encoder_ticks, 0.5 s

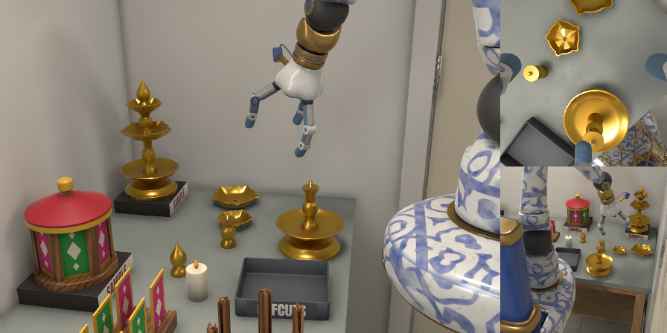R joints -22 14 -55 129 30 24 110, 433 -205 222, 33 -18 -93, -92 -27 -27, 113, tips 0 -65 146, 56 32 147, -56 32 147. Torso joints 537. Base. Camera 237 842 555, 23 -91 -36, -97 -24 -2
1800,2202,1420,3511,2385,2320,3303,113,0,-65,146,56,32,147,-56,32,147,537,0,0,2048

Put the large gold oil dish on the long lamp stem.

2090,2345,1662,3321,2462,2329,2841,115,0,-66,146,57,33,147,-57,33,147,537,0,0,2048
